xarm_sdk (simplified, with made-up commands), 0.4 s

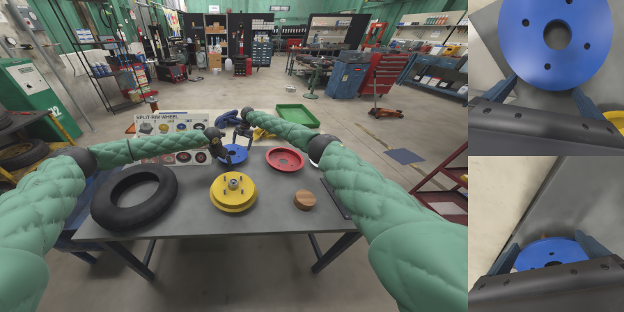R 994 -89 821, -22 19 -96, -65 -76 0, 110. L 852 33 819, 22 -19 -96, -65 -76 0, 110. Base. Camera 155 -3 1425, 77 -4 -64, -5 -100 0
right.set_servo_cartesian([994.2, -89.1, 820.7, -179.9, 16.7, -40.7])
right.set_gripper_position(850)
left.set_servo_cartesian([851.5, 33.2, 818.6, 179.9, -16.7, -40.4])
left.set_gripper_position(850)
base.move(0.0, 0.0, 0.0)

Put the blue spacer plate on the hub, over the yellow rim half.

right.set_servo_cartesian([989.7, -82.5, 826.4, -180.0, 17.9, -40.0])
left.set_servo_cartesian([855.7, 30.1, 826.4, 179.9, -18.0, -40.1])
